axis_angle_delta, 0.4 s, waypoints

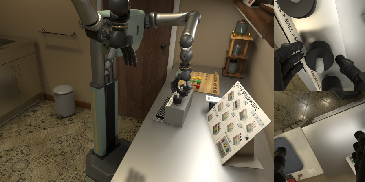R 449 -500 1320, 0 0 -100, 0 100 0, 126, tips 0 -75 145, 23 74 147, 0 74 147, -23 74 147. L 503 37 1021, 0 0 -100, 98 -18 0, 63, tips 0 41 145, 23 -39 147, 0 -40 147, -23 -39 146. Base. Camera 974 -1141 1626, -51 74 -44, 82 58 3

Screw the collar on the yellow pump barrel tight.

right position: 0.0 0.0 0.0; rotation: -0.79 -0.62 -0.07 0.1
left position: -0.1 0.0 -0.1; rotation: 0.00 0.00 1.00 49.1; thumb: 0.0 0.0 0.0; index: 0.0 0.0 0.0; middle: 0.0 0.0 0.0; ring: 0.0 0.0 0.1
base: 0.0 0.0 0.0
